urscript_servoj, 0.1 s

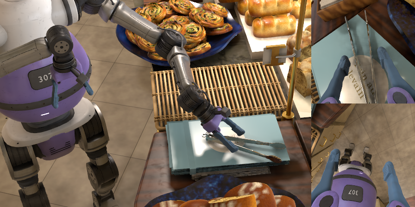R joints 101 8 -80 87 -80 102 -100, 445 16 305, 0 0 -100, 0 -100 0, 100. L joints 49 40 -47 73 14 -70 -113, 681 469 83, 57 48 -67, 65 -76 0, 66. Torso joints 316. Camera 1673 -258 1324, -69 31 -66, 46 88 -7
servoj([1.7558, 0.1473, -1.4026, 1.5165, -1.3955, 1.7725, -1.7387]) # right
rq_move(0) # right
servoj([0.8487, 0.7011, -0.8190, 1.2696, 0.2381, -1.2245, -1.9703]) # left
rq_move(87) # left
set_torso([0.316])

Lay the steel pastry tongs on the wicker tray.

servoj([0.8384, 0.6961, -0.8231, 1.2549, 0.2279, -1.2032, -1.9611]) # left
